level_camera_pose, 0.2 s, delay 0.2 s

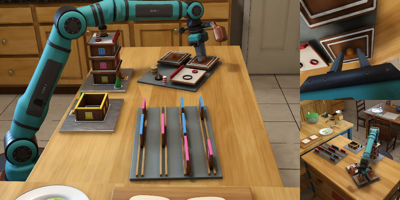R 212 682 1772, 20 97 -10, 46 0 89, 42. Base. Camera 1597, -2 45 89, 100 5 0
R553670693520597490546500589042 B500500500

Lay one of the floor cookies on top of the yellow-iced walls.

R553671693
